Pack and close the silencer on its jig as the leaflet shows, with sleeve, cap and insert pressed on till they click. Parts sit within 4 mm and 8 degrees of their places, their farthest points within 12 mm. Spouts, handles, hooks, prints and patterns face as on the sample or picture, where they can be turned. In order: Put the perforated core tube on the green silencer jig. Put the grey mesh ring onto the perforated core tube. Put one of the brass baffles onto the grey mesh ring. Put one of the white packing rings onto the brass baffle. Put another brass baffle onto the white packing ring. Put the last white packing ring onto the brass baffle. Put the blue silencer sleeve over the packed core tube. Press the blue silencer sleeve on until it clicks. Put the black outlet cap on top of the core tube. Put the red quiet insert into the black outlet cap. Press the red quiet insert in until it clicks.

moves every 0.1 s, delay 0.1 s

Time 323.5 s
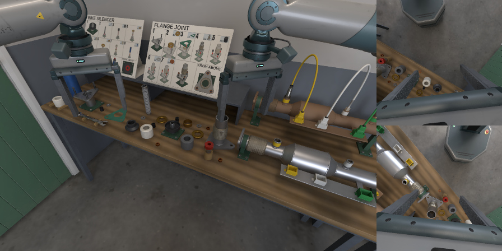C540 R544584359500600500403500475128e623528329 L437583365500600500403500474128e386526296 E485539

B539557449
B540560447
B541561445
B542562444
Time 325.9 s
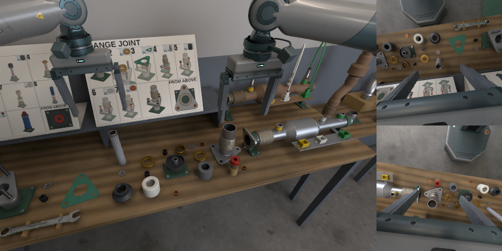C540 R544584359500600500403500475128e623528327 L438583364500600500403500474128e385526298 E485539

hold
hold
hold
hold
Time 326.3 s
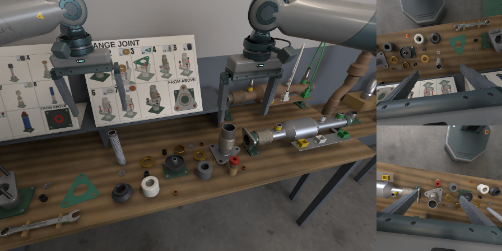C540 R544584359500600500403500475128e622528328 L438583364500600500403500474128e385526298 E485539

hold
E502500
E517501
E541502
E559503
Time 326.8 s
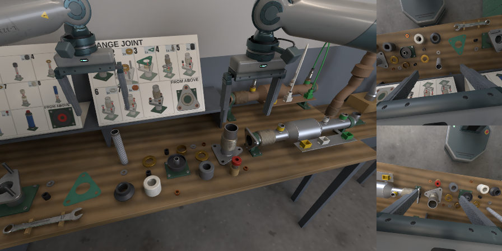C540 R551584357500600500402500480128e628528321 L445583368500600500402500480128e389526305 E488539

E558503
hold
hold
hold
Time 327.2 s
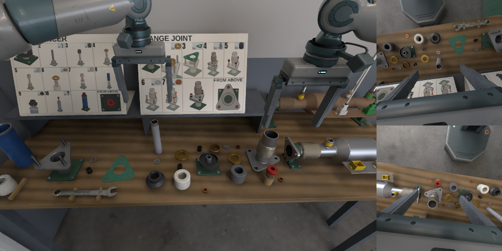C541 R575583345500600500400500499128e643528296 L473583376500600500400500499128e406526325 E499540

hold
hold
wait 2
R501502499499489500460 L499503500498489500460
R504506499498477500460 L500506500496476499460
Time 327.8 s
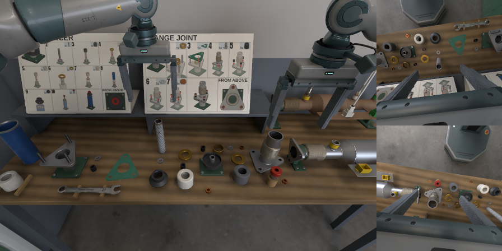C541 R576583344500600500400500500128e644528294 L475583377500600500400500500128e407526326 E500540

R506511500496463499473 L501511501493461498460
R508514500495454498500 L502514501492452497462
R507515500495447497500e495510510 L502515501491446496500
R507514500495445496500e494509510 L502515501492444494500e490509499
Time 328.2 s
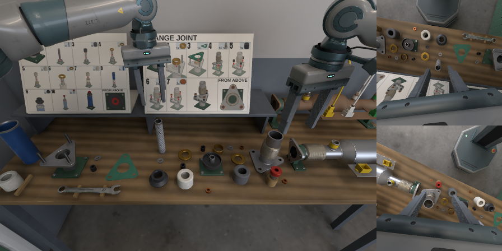C541 R579587345502600495409500458080e644532296 L475587377504600493410500457050e408529328 E500540

R507513500496444496500e494507510 L502514501493443493500e485508496
R507512500497444495500e495508509 L502513502494442492500e478508493
R507512500497444495500e496508507 L503513503496442490500e474509492
R506512501498444494500e497508506 L504513504497442490500e470508488
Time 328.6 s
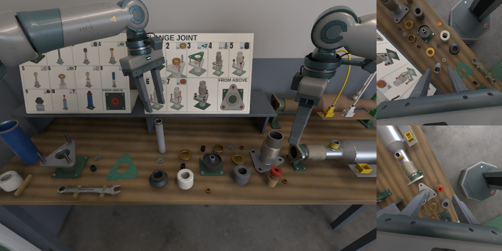C541 R581592345509599494446500416080e643534298 L476591378515598491449500414050e403530326 E500540

R506512502499444494500e499508503 L503513505499443489500e469505486
R505511503500444494500 L502513506501443489500
R506511503501445494500 L501513507502445490500
R505511504502445494500 L500514507503447490500
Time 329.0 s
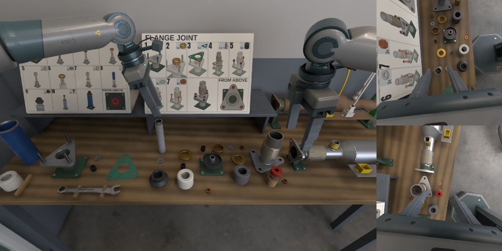C541 R584597346518598503517500401080e643537298 L478597381530595507522501402050e391531320 E500540

R505511504503445495500 L500513506504455492500
R504512504504445495500e516511483 L500511504504465494500
R502511504505445496500e519511478 L500506502502478496500
R502512504505444497500e522514473 L499503500501489498500
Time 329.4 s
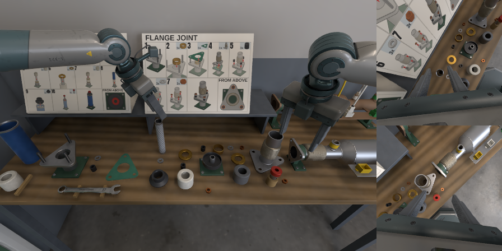C541 R585600347518597516567500426080e647540295 L478601383530592525563500423050e388530318 E500540

R501512504505444498500e523515469
R500513503506444499500
R499513503507444500500
R499513501507444500500
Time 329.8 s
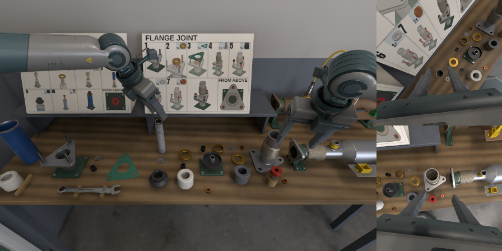C541 R586605349503595531599500490080e657547282 L478602383529591529571500429050e387530318 E500540

R499514501506445501500
R499515500506447502500
R499513499505455503500
R498510499504468502500
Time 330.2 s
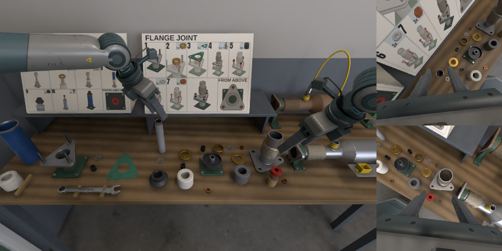C541 R585610350483593533590500544080e661551273 L478602383529591529571500429050e387530318 E500540

R498505498502482501500
hold
L499499499
hold
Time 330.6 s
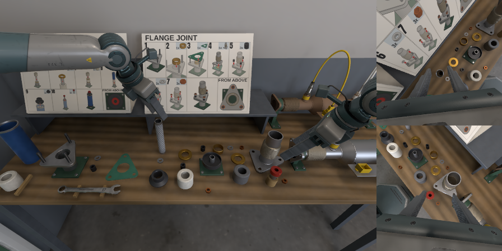C541 R585613350472591530573500568080e663554269 L478602383529591529571500429050e387530318 E500540

hold
hold
R499499499
R498498498 L498498498
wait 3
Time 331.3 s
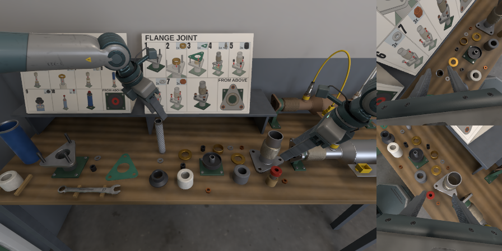C541 R585613349472592529573500568080e663554269 L478601383529591529571500429050e387530318 E500540

hold
L500510499
L500522500e503509505
L500537499
L499545500
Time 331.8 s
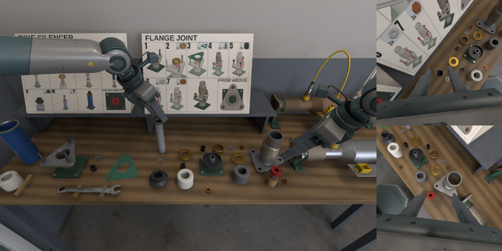C541 R585613349472591530573500568080e663554269 L478606383529591529571500429050e387531318 E500540

L499544499
L499537499
L500525499
L499517498
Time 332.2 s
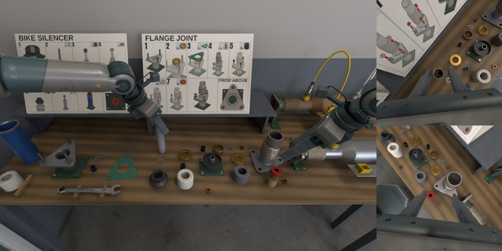C541 R585613349472592529573500568080e663554269 L478620383529591529571500429050e387538320 E500540

L499509498
hold
hold
L499499499500500500460
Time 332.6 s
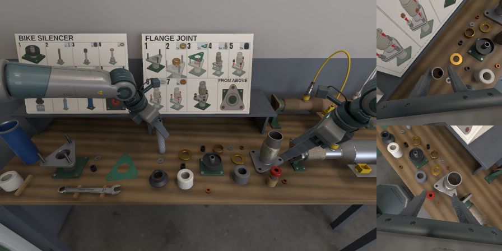C541 R585613349472591529573500568080e663554269 L478624383529591529571500429050e387541321 E500540

L499499499500500500460
L499499499500500500460
L500499499500500500490
L500499499500500500490
L500499499500500500490
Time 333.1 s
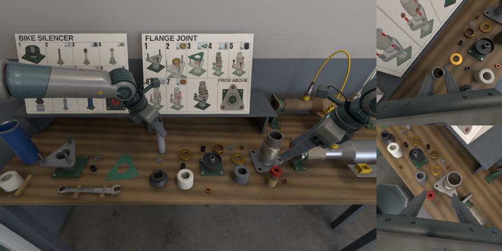C541 R585613349472591529573500568080e663554269 L478624383529591529571500429026e387541321 E500540

hold
hold
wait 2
L499490499
L499481499e501488498
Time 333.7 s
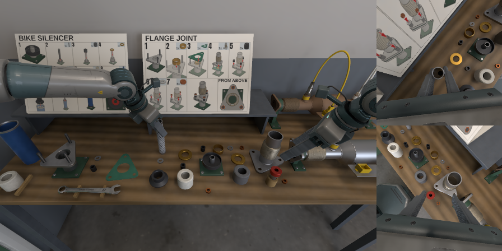C541 R585613349472592529573500568080e663554269 L478624383529591529571500429027e388541321 E500540

L499468499
L499460499
L500454499
L502454498
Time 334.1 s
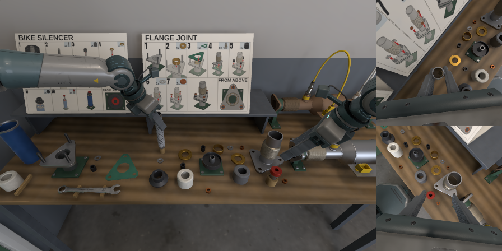C541 R585613349472592529573500568080e663554269 L478613383529591529571500429027e387535320 E500540

L514462493
L528473487
L543483481e530483512
L552487478e538483515
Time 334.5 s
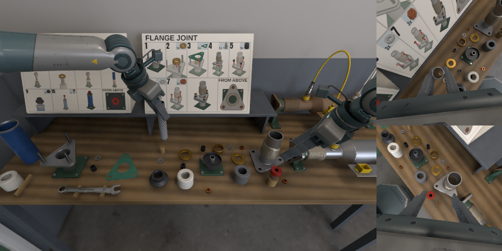C541 R585613349473592530573500568080e663554269 L483602381529591528571500429027e390529319 E500540

L557490476e542484516
L558492475e544487516
L558493475e546488515
L557494475e548489513
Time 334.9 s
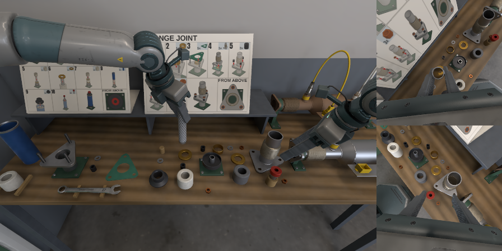C541 R585613349472592529573500568080e663554269 L502599373528592529571500429027e402523324 E500540

Re499498502 L555495476
L552496477
L543498481
L531501486
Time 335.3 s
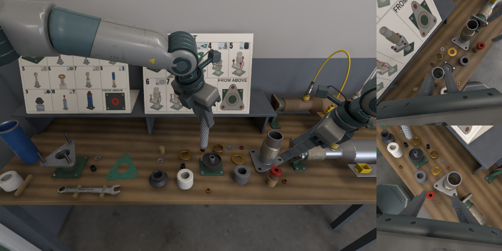C541 R585613349472592529573500568080e663553269 L521598365528592529571500429027e418519328 E500540

L517502492
hold
L501499498
hold
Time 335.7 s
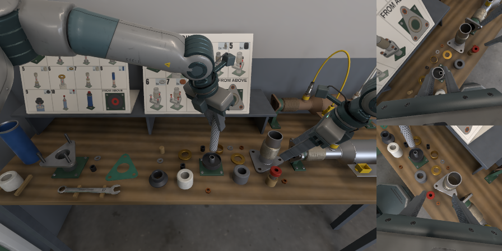C541 R585613349472592529573500568080e663553269 L527599363529591529571500429027e426519329 E500540

hold
hold
L498509499
L498519499
L498526499
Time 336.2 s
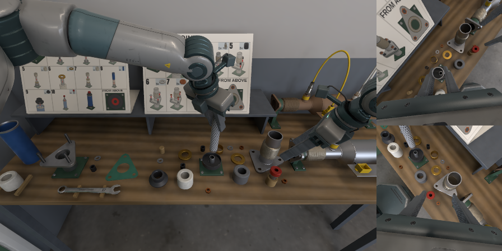C541 R585613349472591530573500568080e663553269 L527600363529591529571500429027e426519329 E500540

L498525499
L498521500
L498520499
L499519499
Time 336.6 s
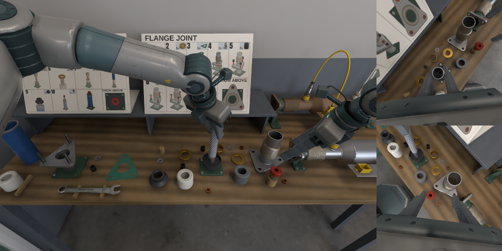C541 R585613349472592529573500568080e663553269 L527609363529591528571500429027e426524331 E500540

L499518499e505511504
L499513499e504508503
Le503503501
hold
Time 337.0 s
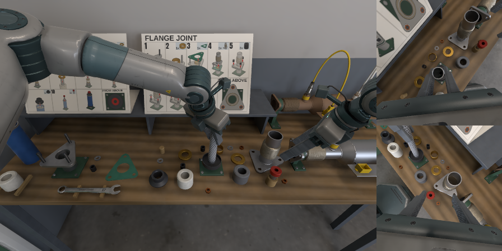C541 R585613349472592529573500568080e663553269 L527615363529591529571500429027e427528332 E500540

hold
hold
hold
L499499499500500500519
hold
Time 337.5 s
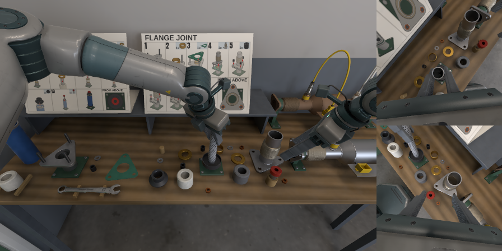C541 R585612349472591529573500568080e663553269 L527614363529591529571500429032e427527332 E500540

hold
hold
hold
hold
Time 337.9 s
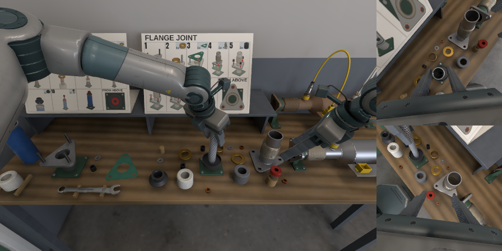C541 R585612349472591530573500568080e663553269 L527614363529591529571500429046e427527332 E500540

hold
hold
hold
hold
R491492499 L497494493500500500534
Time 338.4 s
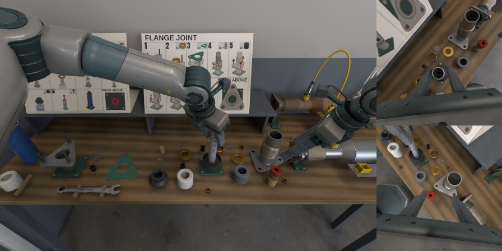C541 R585612349472591529573500568080e663553269 L527614363529591529571500429046e427527332 E500540

R480486500 L492492488500499500500
R463484501 L478503487500497500500
R451490501e481490539 L462519491500496500500
R444503501 L450531503500494500500
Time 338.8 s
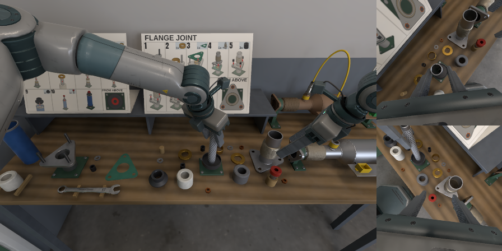C541 R577609350472591530573500568080e659551277 L523614360528591529572500430046e422527332 E500540

R444516502 L445532515500493500500e458520495
R450530501500499500500 L444529525500493500500e461521494
R457540500 L445526530500493500500e462519492
R466547499 L447523533500493500500e464518491
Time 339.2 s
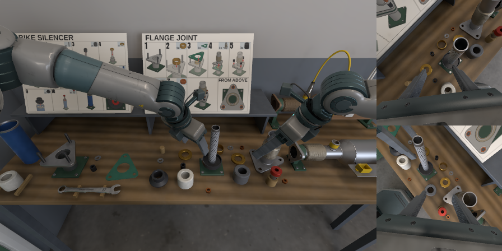C541 R560615351473592529573500569080e651552291 L506625365526591531577500436080e408534329 E500540

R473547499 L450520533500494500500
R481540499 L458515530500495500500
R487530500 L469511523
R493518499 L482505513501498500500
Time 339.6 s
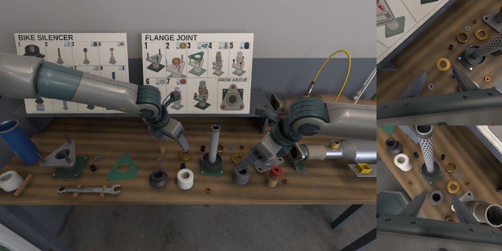C541 R552629351473592529572500569080e647558297 L491631375524591532581499441080e400538327 E500540

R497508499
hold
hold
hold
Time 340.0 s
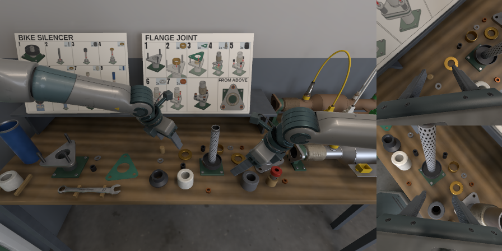C541 R550634351472592529572500569080e646560298 L487633379524591533582500442080e398539326 E500540

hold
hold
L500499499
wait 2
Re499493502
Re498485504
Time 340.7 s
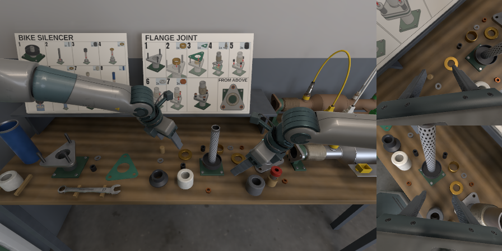C541 R550634351472592529572500569080e646560298 L487633379524591534582500442080e398539326 E500540

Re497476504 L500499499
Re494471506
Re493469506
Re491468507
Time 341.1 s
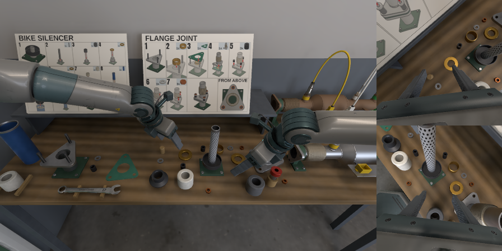C541 R550634351472591529573500569080e645551299 L487633379524591533582500442080e398539326 E500540

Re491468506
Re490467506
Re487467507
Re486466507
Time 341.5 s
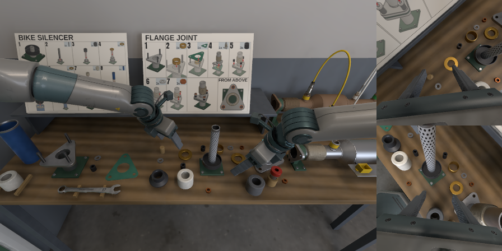C541 R550634351472591529572500569080e642540301 L487633379524591533582500442080e398539326 E500540

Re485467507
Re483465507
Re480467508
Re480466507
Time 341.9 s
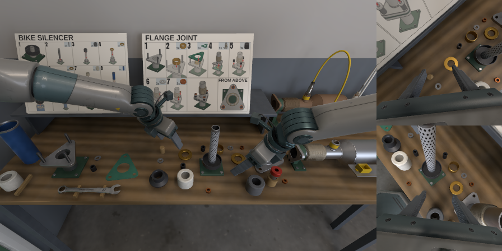C541 R550634351472591529572500569080e638532303 L487633379524591533582500442080e398539326 E500540

R503496495500496500500e488472500
R507492490500492500500e498478492
R512491483500487500500e508485484
R515493478500483500500e513489481
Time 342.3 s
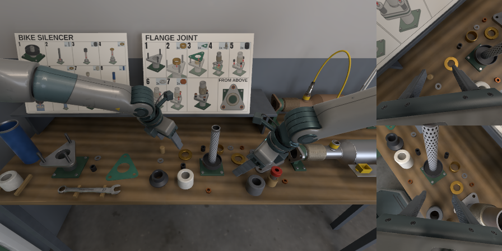C541 R552633349471591528569500573080e634522302 L487633379524591533582500442080e398539326 E500540

R516498476500481500500e517497480 L500499499
R515501477500481500500e521505480
R513505479500484500500e517511485
R510507483500488499500e514513490
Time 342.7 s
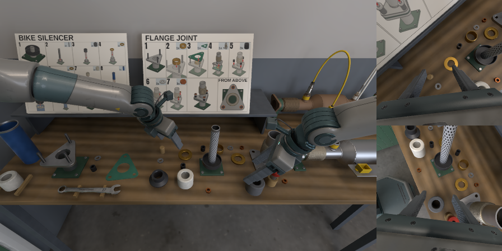C541 R557632342465591521552500586080e640520295 L487633379524591534582500442080e398539326 E500540

R505506489e508509496
Re503505500
R500501498500499500500
hold
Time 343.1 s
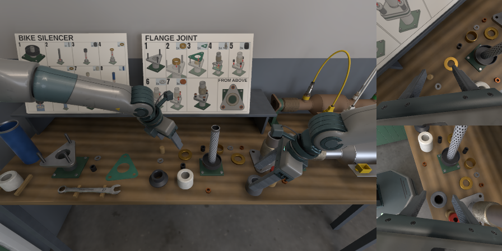C541 R559634339464591518545499589080e644524292 L487633379524591533582500442080e398539326 E500540

R500499499
hold
R499502499
R500511500
R501519500
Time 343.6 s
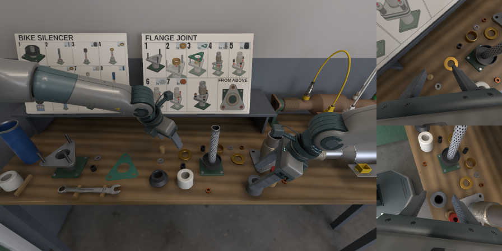C541 R559634339464591518544500590080e644524292 L487633379524591533582500442080e398539326 E500540

R501525500500499500500e502525509
R500524499e506530506
R500519499e507529503
R500512499e504520502
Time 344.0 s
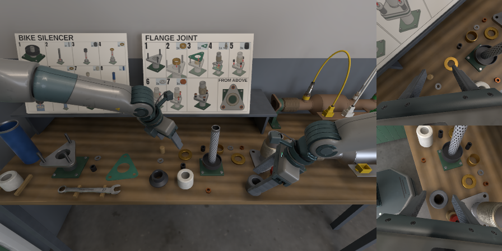C541 R559642339464591518544500590080e645530294 L487633379524591533582500442080e398539326 E500540

hold
hold
hold
R499499499500500500460
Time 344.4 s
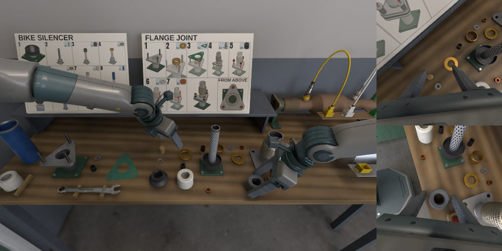C541 R559645339464591518544500590080e646535294 L487633379524591534582500442080e398539326 E500540

R499499499500500500460
R499499499500500500460
R499499499500500500490
R499499499500500500490
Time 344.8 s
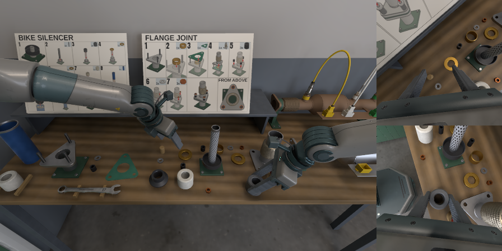C541 R559645339464591518544500590056e646535294 L487633379524591533582500442080e398539326 E500540

R499499499500500500490
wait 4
R498486500500501500500e502499497
R496471502500502500500
R492454505500504500500e505491490
R488443507500505500500e506495490
R484437509500507500500e505502493
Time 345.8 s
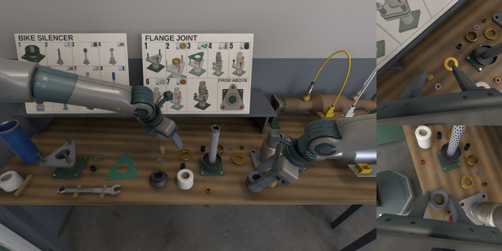C541 R558635340464591519546500589056e648533291 L487633379524591533582500442080e398539326 E500540

R482434512500508500500e500497499
R480435513500510500500e491486506
R478436515500510500500e484472510
R475438517501510500500e477465513
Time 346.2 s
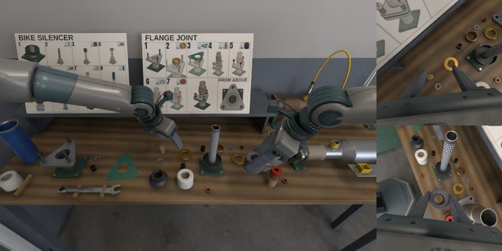C541 R553616344466592521553500585056e648532290 L487633379524591533582500442080e398539326 E500540

R471440519501510500500e472462516
R466444522500510500500e466463520
R462450525500510500500e460465524
R456461529500509500500e454470529
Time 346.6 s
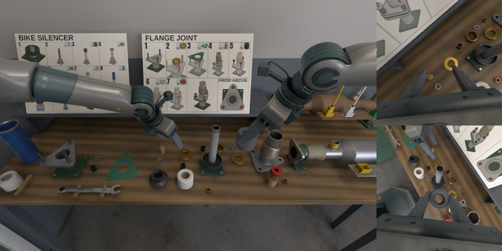C541 R543594351469592526564500577056e636516297 L487633379524591534582500442080e398539326 E500540

R454472531501508500500e452476531
R459485527501506501500e457485528
R468494521501504501500
R481499511
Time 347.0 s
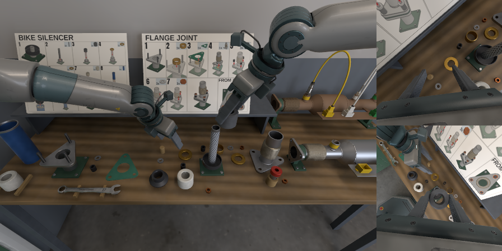C541 R529585361472592528571500571056e622509306 L487633379524591533582500442080e398539326 E500540

hold
hold
R500499499
hold
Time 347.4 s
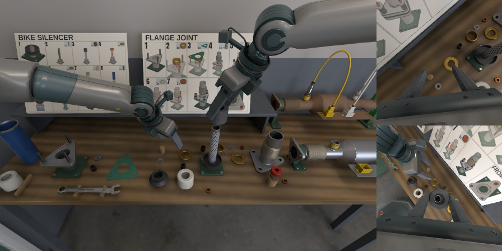C541 R525586363472591529572500570056e620509307 L487633379524591534582500442080e398539326 E500540

hold
hold
R499509498
R498518498
R498523497
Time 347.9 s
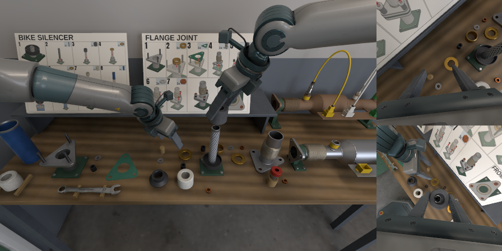C541 R525587363472591529572500570056e620510308 L487633379524591534582500442080e398539326 E500540

R499522498e496510508
R500525498e497510508
R500531498e496514510
R500542499e496521513
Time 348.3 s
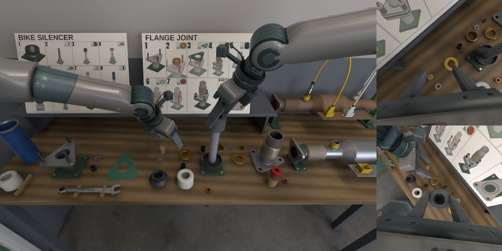C541 R525596363472591529572500570056e619514311 L487633379524591534582500442080e398539326 E500540

R500553499e496527516
R500559499
R500561498
R500560498
